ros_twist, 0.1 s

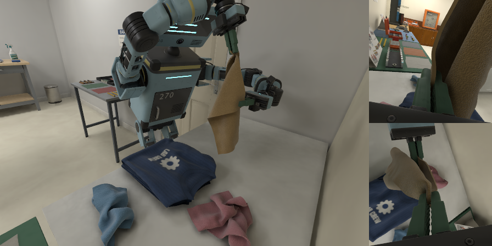R 523 -37 1331, 42 2 -91, 91 1 42, 5. L 574 -14 1148, -9 -100 -1, -100 9 0, 3. Base. Camera 939 -571 1353, -71 56 -43, 61 79 4

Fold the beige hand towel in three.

right_twist: {linear: {x: 0.000, y: 0.000, z: 0.000}, angular: {x: 0.00, y: 0.00, z: 0.00}}
right_gripper: {position: 0.000}
left_twist: {linear: {x: 0.000, y: 0.000, z: 0.000}, angular: {x: 0.00, y: 0.00, z: 0.00}}
left_gripper: {position: 0.000}
cmd_vel: {linear: {x: 0.000, y: 0.000}, angular: {z: 0.00}}
